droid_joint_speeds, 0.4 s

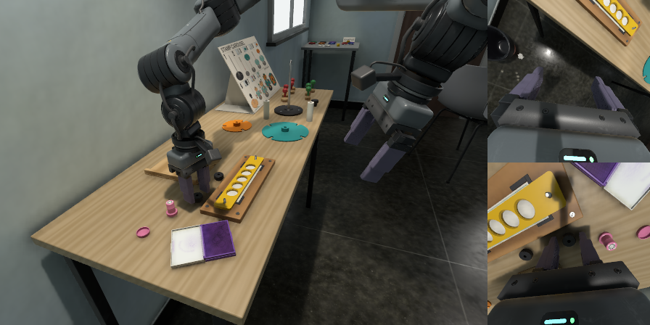R joints 63 14 -82 52 -74 -21 -160, 557 -129 26, 0 0 -100, 97 23 0, 40. L joints 56 57 -73 129 -70 -21 -67, 361 153 167, 13 -33 -94, -65 -74 17, 94. Torso joints 477. Base. Camera 787 350 408, -53 -68 -51, -77 63 -4

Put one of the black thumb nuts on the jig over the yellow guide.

[0.04, -0.03, -0.19, -0.05, 0.11, 0.14, 0.03, 0.57, 0.00, 0.00, 0.00, 0.00, 0.00, 0.00, 0.00, 0.00, -0.001, 0.000, 0.000, 0.000]
